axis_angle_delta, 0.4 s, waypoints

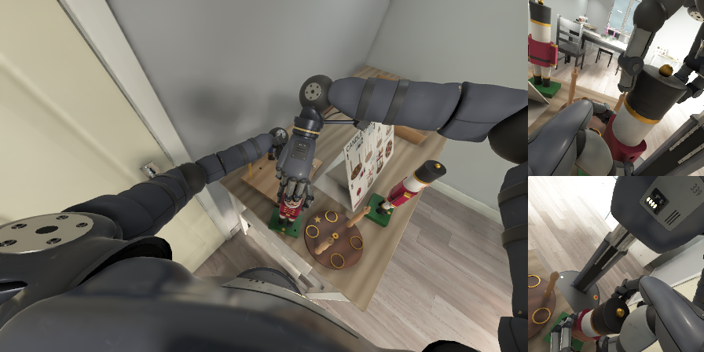R 373 10 293, 0 0 -100, -100 7 0, 58, tips 15 10 125, 24 83 125, 6 83 125, -10 40 65, -22 39 59. L 377 7 178, -83 3 -55, 4 100 0, 59, tips 16 -9 124, 23 -83 125, 7 -83 126, -10 -43 56, -22 -42 51. Base. Head 17 56. Camera 118 21 697, 53 16 -83, 29 -96 0

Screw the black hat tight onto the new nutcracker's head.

right position: 0.1 0.0 0.0; rotation: -0.01 0.00 1.00 41.7; gripper: 5.6; thumb: 0.0 0.3 0.0; index: -0.1 -0.2 0.0; middle: 0.0 -0.2 0.0; ring: 0.0 0.0 0.1; little: 0.0 -0.1 -0.1
left position: 0.0 0.0 0.0; rotation: 0.83 -0.34 0.44 0.1; gripper: 4.4; thumb: 0.1 -3.1 -0.5; index: -0.1 1.6 -0.2; middle: 0.0 1.4 -0.2; ring: 0.0 0.1 0.0; little: 0.0 0.0 0.0
base: 0.0 0.0 0.0
